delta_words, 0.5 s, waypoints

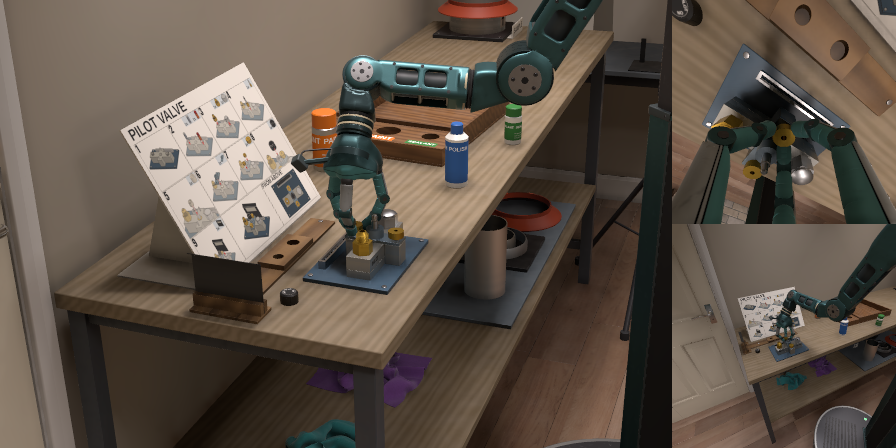R 7 717 1625, 0 100 0, 28 0 96, 21, tips 0 -20 151, 16 9 152, -16 9 152. Base. Camera 1636, -1 40 91, 100 3 0

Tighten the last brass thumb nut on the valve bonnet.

R up 1 ccw 23 open 3t500498500i502501500m499501500 B500500500
